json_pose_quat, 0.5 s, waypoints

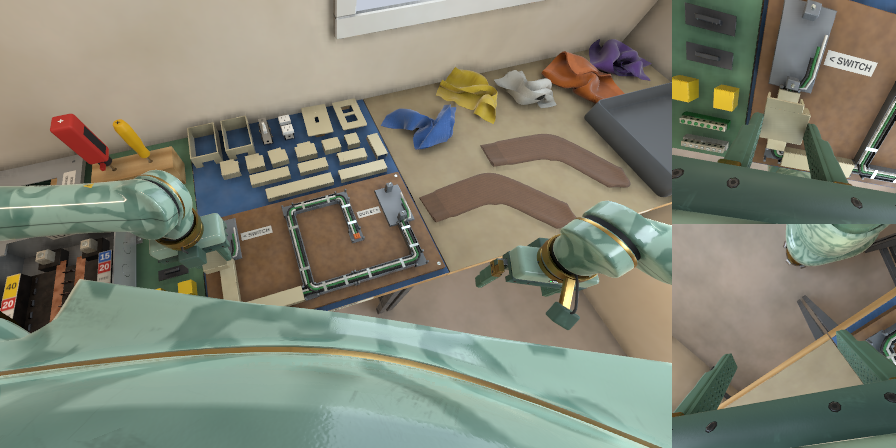R 277 -299 114, -1 0 -100, 0 100 0, 110. L 254 277 104, 0 1 -100, 42 -91 0, 45. Base. Camera 92 8 645, 45 6 -89, 14 -99 0
{"right": {"position": [0.277, -0.299, 0.114], "rotation": [0.004, -0.001, -1.000, 0.000], "gripper": 0.110}, "left": {"position": [0.254, 0.277, 0.104], "rotation": [0.002, -0.976, -0.217, -0.002], "gripper": 0.045}, "base": [0.000, 0.000, 0.000]}

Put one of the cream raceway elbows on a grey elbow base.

{"left": {"position": [0.172, 0.230, 0.072], "rotation": [0.002, -0.976, -0.217, 0.000], "gripper": 0.036}}
